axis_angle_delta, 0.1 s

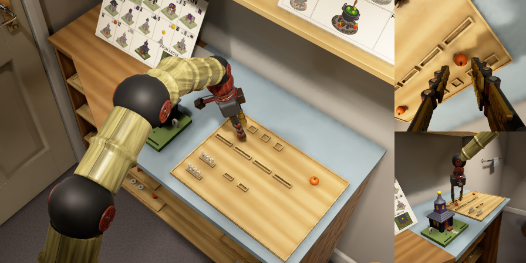R 770 -193 67, 14 -28 -95, 91 42 1, 39. Base. Camera -185 -347 1305, 58 18 -80, 29 -96 0

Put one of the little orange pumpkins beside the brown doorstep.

position: 0.1 0.0 -0.1; rotation: -0.71 -0.61 -0.36 0.1
base: 0.0 0.0 0.0
